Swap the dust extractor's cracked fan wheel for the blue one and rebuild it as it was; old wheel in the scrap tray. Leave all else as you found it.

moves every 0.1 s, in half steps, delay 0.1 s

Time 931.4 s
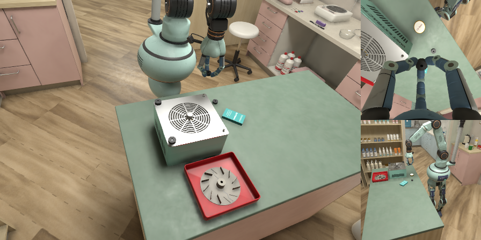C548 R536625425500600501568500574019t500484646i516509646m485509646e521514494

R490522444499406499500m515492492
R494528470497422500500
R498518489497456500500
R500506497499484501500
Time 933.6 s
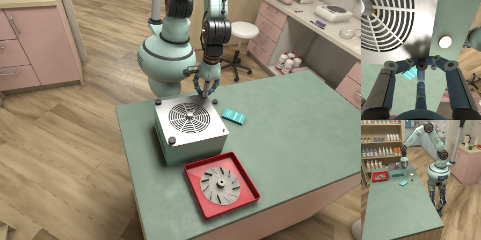C548 R534639415500600500531500595019t500484646i517509646m485509646e523521481

R499502501500610500500
R497502503500614500500
R497502503500614500500
R497502503500612500500
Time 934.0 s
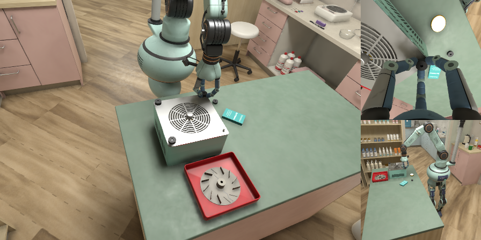C548 R533639415500600500591500541019t500484646i516509646m485509646e523521482

R498502504500610500500
R498502504500612500500
R500502503500614500500
R500502503500614500500
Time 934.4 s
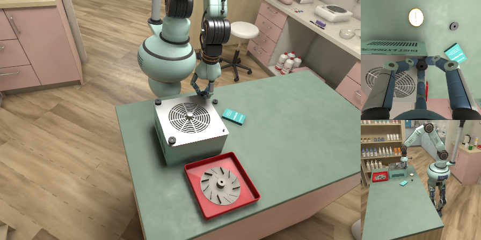C548 R533639415500600500592500461019t500485646i516510646m485509646e523521482

R501500504499610499500
R501500504499612499500t501511495i483492491
R501502504501612499500
R503502503501612499500
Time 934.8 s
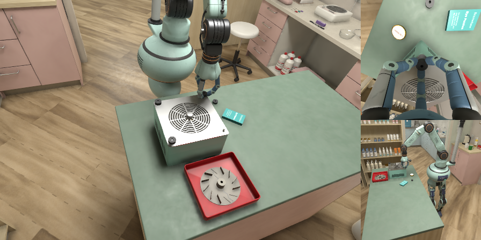C548 R533639416500600499533499406019t500485646i516510646m485510646e522521482

R503502503500610500500
R503500503500612500500
R503500500500612500500
R503502500500612500500
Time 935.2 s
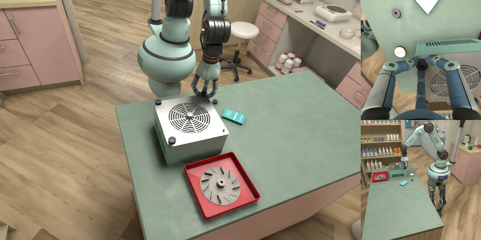C548 R534639416500600500444500417019t500485646i516510646m485510646e523521482

R503502500500612500500
R503500500500610500500
R501500499500610500500
R501502499499612499500
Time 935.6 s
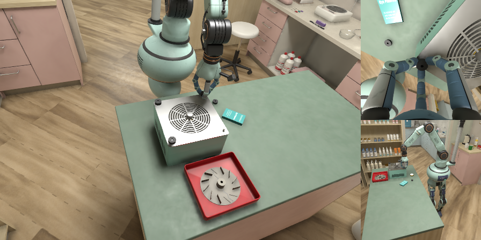C548 R534639415500600500401500486019t500485646i517510646m485510646e523521482

R501500499499612499500
R501500499500610500500
R500502497500612500500t501508496i486494493m511493494
R499500499500614500500t500503499i495498498m504498498
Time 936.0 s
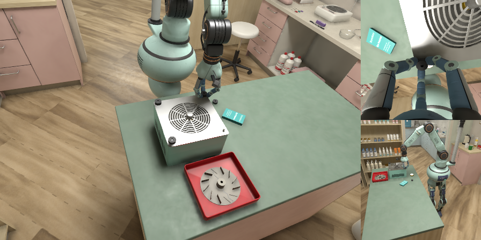C548 R534639415500600500417500555019t500485646i517510646m485510646e523521482

R499500499500596500500t500499500i501501500m499501500
R499500501500520500500t500497500i503502500m497502500
R497498503500438500500t500495500i504503500m496502500
R497498503500396500500t500493500i505503500m495502500
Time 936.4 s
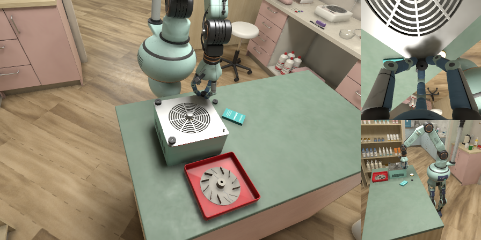C548 R534639415500600500442500582024t500482647i519511646m483511646e523521482

R499498501500388500500t500494500i502501501
R500498500500390500500
R500500500500388500500t500499500
R500500500500388500500
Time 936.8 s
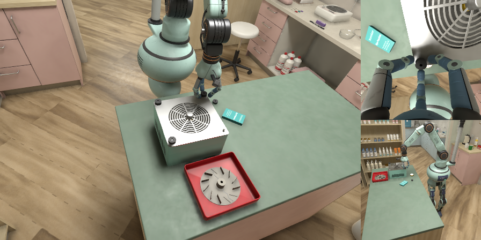C548 R534639415500600500401500514034t500475647i522513647m479513646e523521482

R500500500500388500500
R500500500500390500500
R500500500500388500500
R500500500500390500500
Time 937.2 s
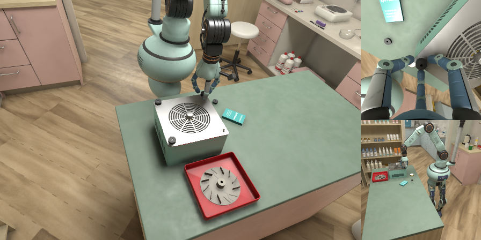C548 R534639415500600500430500428033t500475647i521512647m479513646e523521482

R500500500500388500500
R500500500500388500500
R500500500501388501500
R500500500501390501500
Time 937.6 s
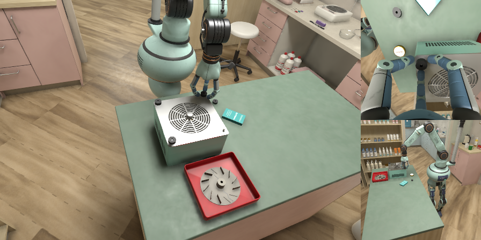C548 R534639415500600500496500400033t500475647i521512647m479513646e523521482

R501500499500388500500
R500500500500388500500
R500500500500388500500
R500500500500388500500
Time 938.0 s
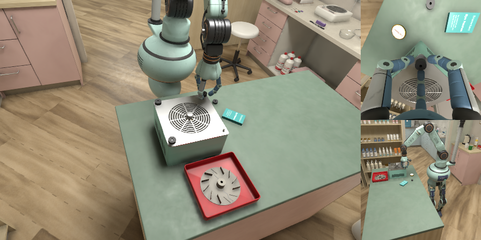C548 R534639415500600500571500430033t500475647i521512647m479513646e523521482

R500500500500388500500
R500500500500388500500
R500500500500388500500
R500500500500388500500
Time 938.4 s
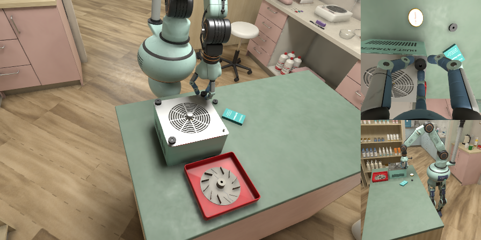C548 R534639415500600500600500505033t500475647i521512647m479513646e523521482

R500500500500386500500
R500500500500386500500
R500500500499390501500t500505500i495497499m503498500
R500500500499388501500
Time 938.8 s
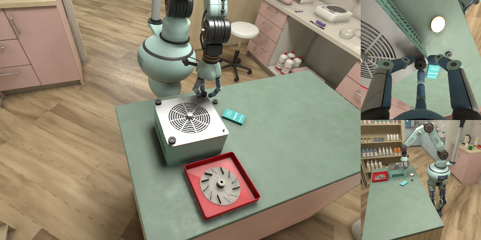C548 R534639415500600500563500578033t500476647i521512647m479513646e523521482

R500500500500396500500t500505500i495497500m503498500
R500500500500434500500t500505500i496498500m504498500
R500500500500476500500t500501500i496498500m504498500
Rt500499500i500499500m504498500
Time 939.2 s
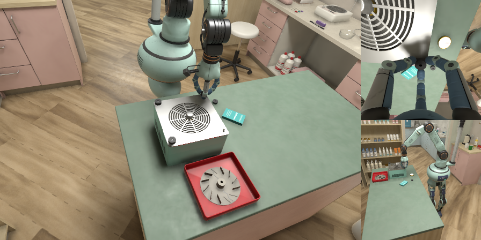C548 R534639415500600500507500600023t500481647i516510647m483510646e523521482

Rm504497500
R500500500500510500500t500505498i495497498m503498498
R500500500500548500500t500510496i489493494m509495495
R500500500500588500500t500512495i487492493m511494493
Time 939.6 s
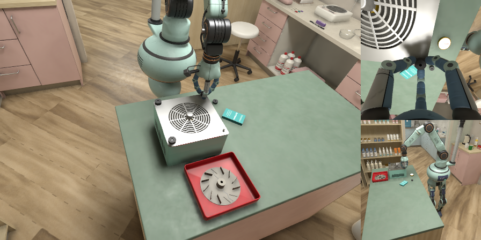C548 R534639415500600500515500599021t500480647i516509647m485509647e523521482

R500500500500606500500i488493494m510493494
R500500500500610500500t500511495i487493493m511492493
R500500500500610500500t500512495i485492492m512491493
R500500500500612500500t500514494i484491491m514490492
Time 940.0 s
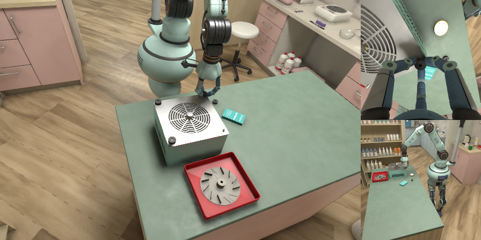C548 R534639415500600500586500552019t500482646i515509646m486509646e523521482

R499500501500612500500
R499500501500612500500
R499498501500612500500
R499500501499610499500
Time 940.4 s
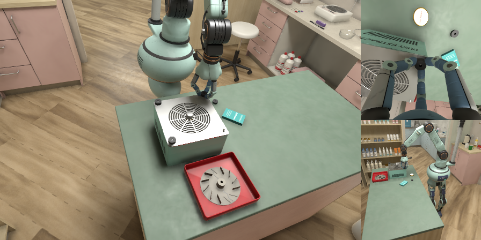C548 R534639415500600500598500480019t500482646i514510646m485510646e523521482

R499500501499610499500
R499498501500612500500
R500500500500610500500
R501500501500612500500
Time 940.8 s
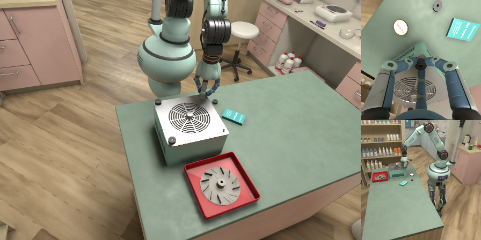C548 R534639415500600500543500410019t500483646i514510646m485510646e523521482

R500500503500612500500
R499500501499612499500
R499500501499610499500
R500500503500612500500
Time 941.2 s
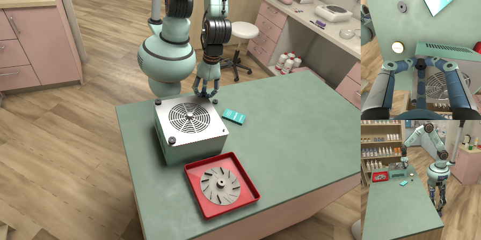C548 R534639415500600499462499408019t500483646i514510646m486510646e523521482

R501500501501612499500
R501500501500612500500i484489491m514488491
R500500503500610500500
R501500501500612500500
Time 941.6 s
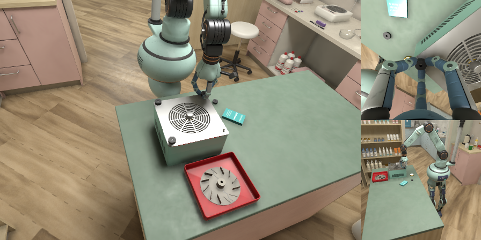C548 R534639415500600500410500456019t500483646i514510646m486510646e523521482

R501500501500612500500
R501500501500612500500
R501500501500612500500
R501500501500612500500t500509496i487492493m510491494
